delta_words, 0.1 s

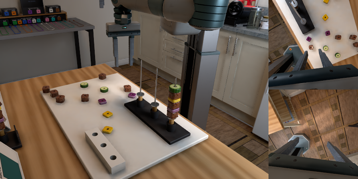R -214 202 1633, 0 100 0, -8 0 100, 128. L -41 344 915, 1 100 0, -97 1 -26, 49. Base. Camera 496, 1 46 89, 100 -1 0

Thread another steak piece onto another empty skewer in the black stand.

R right 0 L right 13 down 66 away 7 ccw 1 B500500500
